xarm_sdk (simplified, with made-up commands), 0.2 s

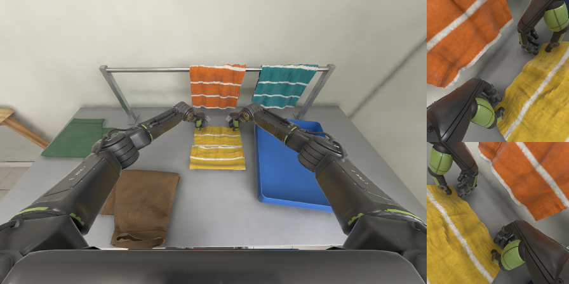R 663 -112 13, -1 1 -100, 94 34 -1, 17, tips 16 35 121, 21 64 124, 4 69 124, -13 67 122, -27 69 109. L 665 73 13, -1 0 -100, -94 35 1, 16, tips 16 -36 121, 20 -63 124, 4 -69 124, -13 -66 122, -28 -69 109. Base. Head 0 52. Camera 100 0 612, 61 0 -79, 0 -100 0
right.set_servo_cartesian([662.6, -112.3, 13.3, -179.4, -0.7, 109.7])
right.set_gripper_position(147)
right.move_thumb(16.4, 34.8, 121.1)
right.move_index(21.1, 64.2, 123.7)
right.move_middle(3.8, 68.5, 124.0)
right.move_ring(-12.6, 66.6, 121.8)
right.move_little(-27.3, 69.0, 109.4)
left.set_servo_cartesian([664.9, 73.4, 13.3, 179.5, 0.0, -110.5])
left.set_gripper_position(137)
left.move_thumb(16.2, -35.9, 121.2)
left.move_index(20.4, -63.5, 123.8)
left.move_middle(4.4, -69.3, 124.1)
left.move_ring(-12.7, -66.2, 121.6)
left.move_little(-28.0, -68.9, 109.3)
base.move(0.0, 0.0, 0.0)
head.move(0.0, 52.1)

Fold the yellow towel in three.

right.set_servo_cartesian([660.0, -113.5, 10.8, -179.1, -0.6, 109.7])
right.set_gripper_position(66)
right.move_thumb(16.4, 38.8, 121.1)
right.move_index(21.1, 60.2, 123.7)
right.move_middle(4.2, 64.9, 123.3)
right.move_ring(-12.6, 63.6, 121.8)
right.move_little(-27.3, 66.0, 109.4)
left.set_servo_cartesian([662.3, 74.3, 10.9, 179.1, 0.1, -110.5])
left.set_gripper_position(26)
left.move_thumb(16.9, -43.5, 119.4)
left.move_index(20.4, -58.2, 122.5)
left.move_middle(4.4, -64.3, 124.1)
left.move_ring(-12.7, -63.6, 121.6)
left.move_little(-28.0, -64.9, 109.3)
base.move(-0.1, 0.0, 0.0)
